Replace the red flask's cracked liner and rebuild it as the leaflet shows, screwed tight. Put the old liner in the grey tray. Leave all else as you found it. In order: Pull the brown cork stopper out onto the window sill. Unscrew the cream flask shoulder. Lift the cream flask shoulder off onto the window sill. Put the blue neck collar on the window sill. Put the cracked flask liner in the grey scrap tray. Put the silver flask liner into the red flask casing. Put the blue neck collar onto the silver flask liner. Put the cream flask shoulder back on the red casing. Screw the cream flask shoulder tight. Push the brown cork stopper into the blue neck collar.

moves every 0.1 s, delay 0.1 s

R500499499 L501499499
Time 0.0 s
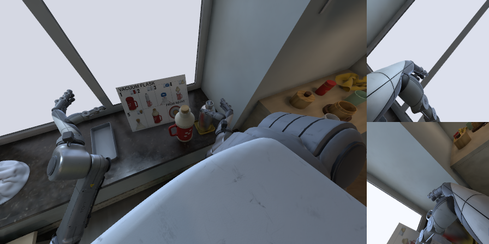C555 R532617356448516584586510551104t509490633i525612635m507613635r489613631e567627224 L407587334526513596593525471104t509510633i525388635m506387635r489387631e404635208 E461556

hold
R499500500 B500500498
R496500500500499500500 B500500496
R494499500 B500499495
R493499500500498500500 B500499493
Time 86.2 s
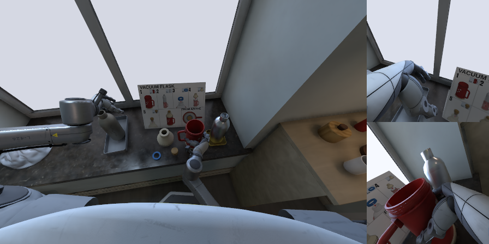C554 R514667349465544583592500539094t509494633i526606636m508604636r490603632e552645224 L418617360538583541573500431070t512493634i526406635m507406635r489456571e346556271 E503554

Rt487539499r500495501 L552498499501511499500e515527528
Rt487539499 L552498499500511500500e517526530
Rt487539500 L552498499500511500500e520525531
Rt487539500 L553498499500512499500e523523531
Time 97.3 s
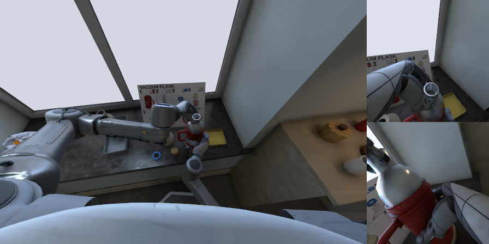C554 R514667349465544583592500539094t509494633i526606636m507604636r489602632e551645223 L511629351558581500500500400034t514477634i526426635m506427635r489454560e394595316 E503554

Rt486540499r501495500 L500507499t500474492
Rt486540499 Lt500474492
Rt486540499 L500499499t500474493
Rt486540499 Lt500474493
Rt486540499 Lt499474493
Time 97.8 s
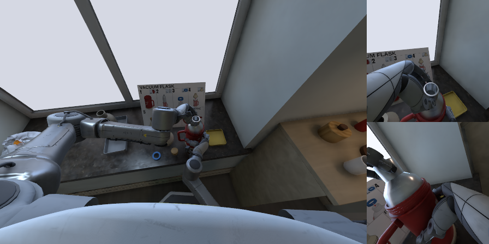C554 R514667349465544583592501539094t509494633i526606636m507604636r490602632e551645223 L511632351558581500501500400034t514477634i526426635m506427635r489454560e394596315 E503554

Rt486540499r500494501 Lt499474493
Rt486540499 L500499499t499484497i499508498m500507498
Rt486540499 Lt500497500i500501500m500501500
Rt486540499r500495501 L501498499500499500500t500501500i500499500m500499500
Rt486540499
Rt485540499 L500498499500499500500i500499500m500499500
Rt485540499r500496500 L500498499500498500500t500500499i500499500m500499500
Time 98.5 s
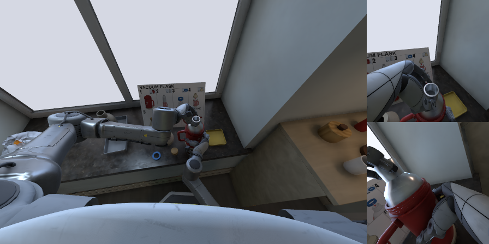C554 R514667349465544583592500539094t509494633i526606636m507604636r490603633e551645224 L511631351558581501502500400039t514480634i526424636m506426636r489454560e394597315 E503554

Rt485540499 Lt500503500i500496500m500496500
Rt485540499 Lt499506500i500492500m500491500r500502504
Rt485540499r500495501 L500495499500499500500t499509500i500489500m500488500r500503507
Rt485540499 L500486499t498509500i500489500m500487500r500502508
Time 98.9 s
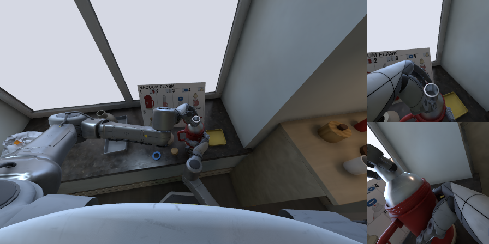C554 R514667349465544583592501539094t509494633i526606636m507604636r490603632e551645224 L511631351558581502504500400048t513483634i526418636m506419636r489455562e395597315 E503554

Rt485540499 L498481497t498510500i500489500m500488500r500501506
Rt485540499r501496500 L489486494500498501500t498510500i500489500m500489500r500500504e492491501
Rt485540499 L480498490500496501500t499508500i499491500m500491500r500500503e485498492
Rt485540499 L472515486500494501500t499504500e480509480
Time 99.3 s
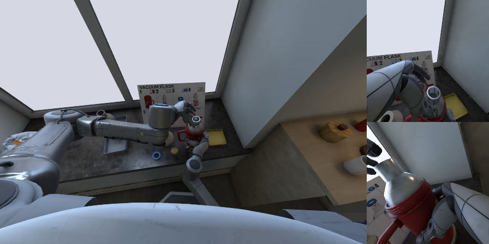C554 R513667349465544583592501539094t509494633i526606636m507604636r490603633e551645224 L507625350558581504506500400075t511496634i526404636m507404636r489457570e393594316 E503554

Rt485540499 L467527483500493501500t500501500e476515471
Rt485540499r500495501 L466531483499493501500i500499500e475515467
Rt485540499 L466531483499493501500e476513466
Rt485540499 L466531483500492501500e477511466
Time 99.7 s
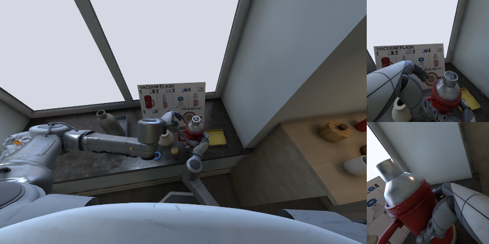C554 R514667349465544583592501539094t509494633i526606636m507604636r490603633e551645224 L491638342556582510518499402081t511498634i525400636m507400636r489456571e380601301 E503554

Rt485540499r500496500 L466531483500492502500
Rt485540499m500483499 L467531483499493502500
Rt485540499 L467531483499493501500
Rt485540499r500495501 L466531484499493501500e481501467
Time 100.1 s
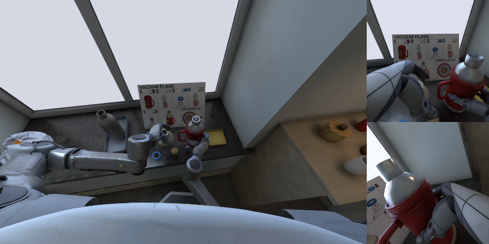C554 R514667349465544583592501539094t509494633i526606636m507604636r490603632e551645224 L475652335553584515529499404081t511498634i525400636m507400636r489456571e371605285 E503554

Rt485540499 L466530483499493501500e483499469
Rt485539499 L466531483500492501500e485499469
Rt485540499r500496500 L468531484500493501500
Rt485540499 L473532487500494501500
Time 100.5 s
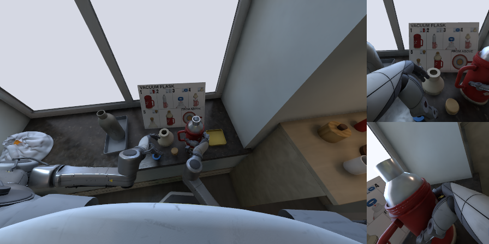C554 R514668349465544583592501539094t509494633i526606636m507604636r490603633e551645224 L462665329550584520538498408081t511498634i525400636m507400636r489456571e365604275 E503554

Rt485540499 L480531490500495501500
Rt485540499r501495501 L490527494e502507491
Rt485540499 L498520498
Rt485540499 L500511500
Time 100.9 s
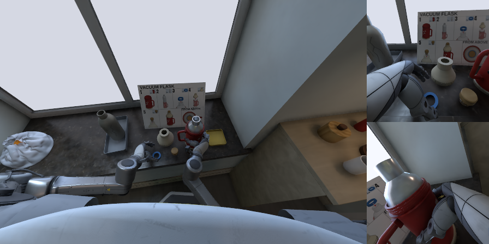C554 R514667349465544583592501539094t509494634i526606636m507604636r490603633e551645224 L455678326548585522543499410081t511498634i525400636m507400636r489456571e364606266 E503554

Rt485540499r500496500 L500504499
Rt485540499 L501501499
Rt485540499
Rt485540499
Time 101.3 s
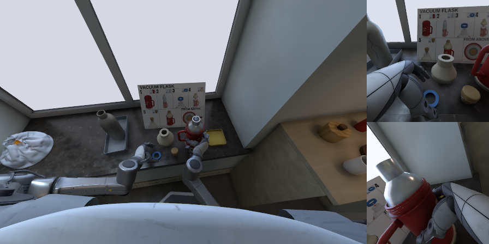C554 R514667349465544583592501539094t509494634i526606636m508604636r490603632e551645224 L455680326548585522543499410081t511498634i525400636m507400636r489456571e365608265 E503554

Rt485540499r500495501
Rt485540499
Rt485540499
Rt485540499r500496500 L501499499
Rt485540499i500488502
Rt485540499
Rt485540499r500495501
Rt485540499
Rt485540499
Rt485540499r501496500 Lt500501500i500499500m500503499
Rt485540499 Lt499504500i497495500m499523492
Rt485540499 Lt499508500i494491499m499542475
Rt485540499 Lt499510500i493490499m500545459
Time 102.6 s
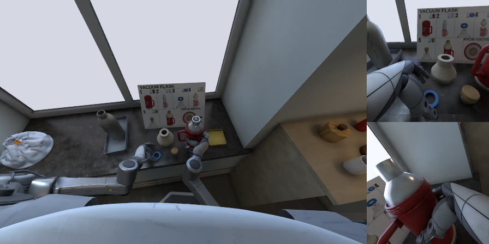C554 R514667349465544583592501539094t509494633i526606636m508604636r490603632e551645224 L455680326548585522543499410078t510500634i524397636m506415631r489456571e365608265 E503554

Rt485540499r500495501 Lt499508499i494493498m501529458
Rt485540499 Li497497499m501511474
Rt485540499 Li498500500m501503489
Rt485540499r500496500 Lm500501494
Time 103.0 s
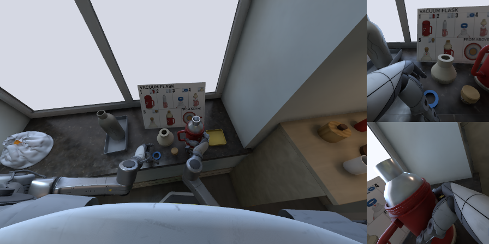C554 R514667349465544583592501539094t509494633i526606636m508604636r490603633e551645224 L455680326548585522543499410071t509509633i517392636m507453586r489456571e365608265 E503554

Rt485540499 Lt500496501i499499500m500500495
Rt486540499 L501505499t501493501i500504500
Rt486540499r500495501 L501513498t502490501i500508501
Rt486540499 L501517498t502489500i500509500
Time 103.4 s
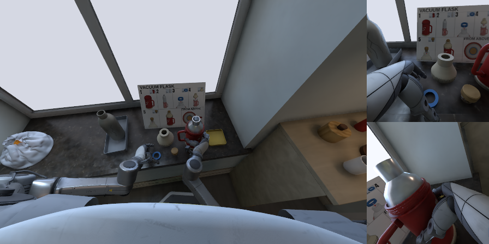C554 R514667349465544583592501539094t509494633i526606636m508604636r490603632e551645224 L455683326548585522543499410063t510503634i516395636m507453581r489456571e366609265 E503554

Rt486540499 L500515499t502490500i500510500
Rt486540499r500496500 L500509499t500498500i500503500
Rt486540499 L500503499t500490500i500511500m500500498r500500498e501500503
Rt486540499 Lt500498500i500501500m500500499r500500501
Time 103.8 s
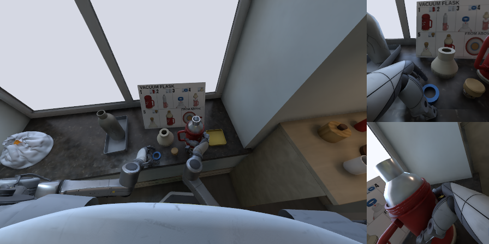C554 R514667349465544583592501539094t509494633i526606636m508604636r490603633e551645224 L455688326549585522543499410052t511495634i516402636m507453581r489456571e367611263 E503554

Rt486540499r500495500 Lt500495500i500504500r500501500
Rt486540499 Lt500501500m500500501r500500501
Rt486540499 Lt500497500i500504500
Rt486540499 Li500504500
Rt486540499i499488502r500494501 Li500504500
